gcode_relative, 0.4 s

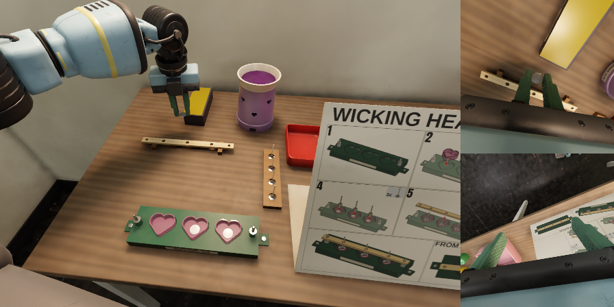R 302 -407 310, 0 0 -100, 0 100 0, 110. L 653 284 74, 2 1 -100, 38 -92 0, 19. Base. Head 16 48. Camera 211 22 451, 64 18 -74, 27 -96 0

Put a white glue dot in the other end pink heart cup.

T2 G91 G1 X-92.3 Y-25.6 Z1.3 A0.0 B0.2 C-4.0 S16.9
